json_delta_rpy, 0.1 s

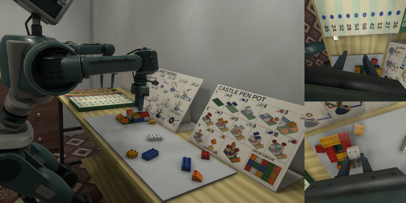R 485 -52 97, 0 0 -100, -4 -100 0, 30. L 414 206 163, 0 0 -100, 96 -28 0, 48. Base. Camera -106 -1029 441, 55 80 -26, 83 -55 8

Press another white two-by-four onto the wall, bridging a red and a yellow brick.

{"right": {"position": {"x": 3.3, "y": 5.9, "z": -3.2}, "rotation": {"roll": 0.0, "pitch": -0.1, "yaw": 0.3}, "grip": 0.00}}
